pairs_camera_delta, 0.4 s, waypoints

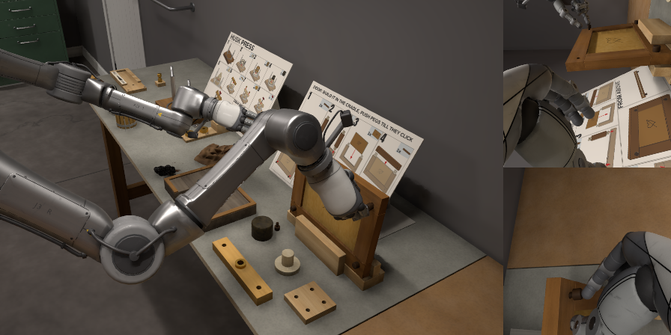R 217 62 950, 47 16 87, 32 88 -34, 11, tips 15 32 134, 16 71 136, 7 47 80, -11 43 71. L 34 -93 1306, 87 30 39, -36 -14 92, 54, tips 13 -16 134, 25 -85 135, 6 -86 135, -11 -87 131. Base. Camera 791, 0 -85 -53

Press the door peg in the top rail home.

R: position x=+10 y=-3 z=+9 rotation rx=+0.3 ry=+0.0 rz=-0.7 grip=-1 thumb thumb_x=+0 thumb_y=+0 thumb_z=+0 index index_x=+1 index_y=-3 index_z=+0 middle middle_x=+0 middle_y=+0 middle_z=+0 ring ring_x=+0 ring_y=+0 ring_z=+0 | L: position x=+2 y=+1 z=+2 rotation rx=-0.1 ry=-0.1 rz=+0.1 grip=+1 thumb thumb_x=+0 thumb_y=+0 thumb_z=+0 index index_x=+0 index_y=+0 index_z=+0 middle middle_x=+0 middle_y=+0 middle_z=+0 ring ring_x=+0 ring_y=+0 ring_z=+0 | base forward=+0 left=+0 turn_left=+0.0
